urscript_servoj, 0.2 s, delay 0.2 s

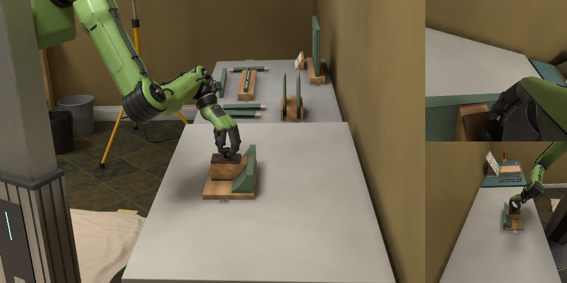R joints -15 35 109 -107 113, 288 -433 101, 0 0 -100, -30 -95 0, 25, tips 12 27 124, 25 66 125, 6 66 124, -10 43 55. Torso joints 893. Base. Camera -1076 -1287 771, 78 51 -37, 53 -84 -5
servoj([-0.2681, 0.6119, 1.8971, -1.8643, 1.9719])
rq_move(189)
set_thumb([0.012, 0.027, 0.124])
set_index([0.025, 0.066, 0.125])
set_middle([0.006, 0.066, 0.124])
set_ring([-0.010, 0.043, 0.055])
set_torso([0.893])
set_base([0.000, 0.000, 0.0000])

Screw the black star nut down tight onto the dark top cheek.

servoj([-0.2627, 0.6101, 1.8927, -1.8689, 1.9771])
rq_move(172)
set_thumb([0.011, 0.023, 0.124])
set_index([0.025, 0.070, 0.125])
set_middle([0.006, 0.070, 0.125])
set_base([0.000, 0.000, -0.0005])
